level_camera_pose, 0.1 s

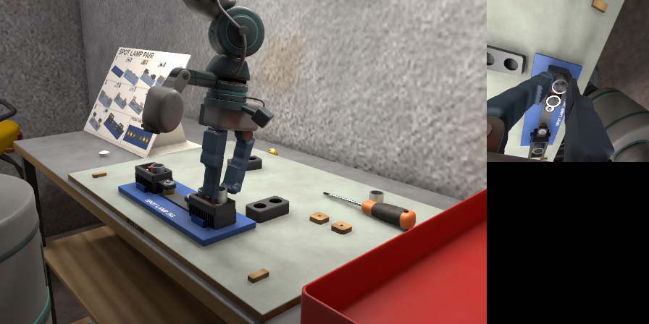R -48 269 698, -15 98 -14, -75 -20 -63, 25. Base. Camera 362, 0 30 95, 100 0 0
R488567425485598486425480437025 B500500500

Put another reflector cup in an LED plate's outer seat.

R488568425485598486425480437021
